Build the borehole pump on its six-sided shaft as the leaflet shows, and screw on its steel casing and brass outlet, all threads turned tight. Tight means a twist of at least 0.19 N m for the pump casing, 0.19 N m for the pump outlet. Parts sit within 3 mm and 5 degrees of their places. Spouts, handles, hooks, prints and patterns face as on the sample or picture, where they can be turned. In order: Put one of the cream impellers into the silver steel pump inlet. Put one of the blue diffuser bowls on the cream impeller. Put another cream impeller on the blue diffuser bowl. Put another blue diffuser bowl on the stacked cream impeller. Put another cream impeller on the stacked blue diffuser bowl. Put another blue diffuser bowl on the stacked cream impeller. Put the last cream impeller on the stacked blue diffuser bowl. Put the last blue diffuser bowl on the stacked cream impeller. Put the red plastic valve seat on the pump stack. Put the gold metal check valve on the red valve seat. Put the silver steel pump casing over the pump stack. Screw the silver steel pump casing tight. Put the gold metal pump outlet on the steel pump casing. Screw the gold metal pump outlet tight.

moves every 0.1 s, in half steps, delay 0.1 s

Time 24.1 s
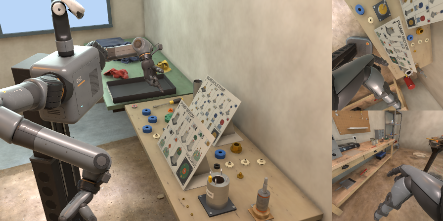C528 R440681406527582449411501455071t517487622i529605624m506544575r487540567e381598443 L494655615548519414511402485071t517513622i529395624m506456575r487460567e395646682

L503502503 B484501466
R507500502 B490501477
B495501488
R507502499 B499501498
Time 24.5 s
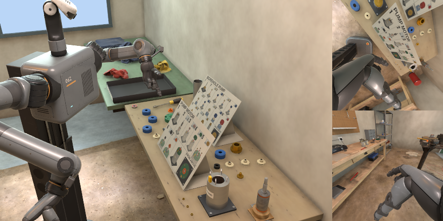C528 R419681405522582447407501463071t517487622i529605624m506544575r487540567e361598447 L492655607539519410509402484071t517513622i529395624m506456575r487460567e401646683

L504502502 B501501507
R503500500 B502501515
B503501522
B504501528
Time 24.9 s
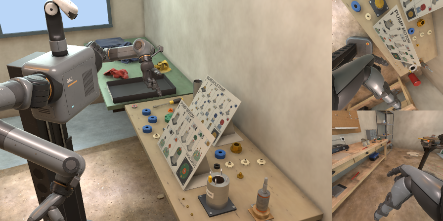C528 R425682405523582447408500461071t517487622i529605624m506544575r487540567e363598447 L492655610542519411510402484071t517513622i529395624m506456575r487460567e399646684

R501500502 B504501534
R503500500 B505501540
R503500500 B505501546
L501500502 B506501552
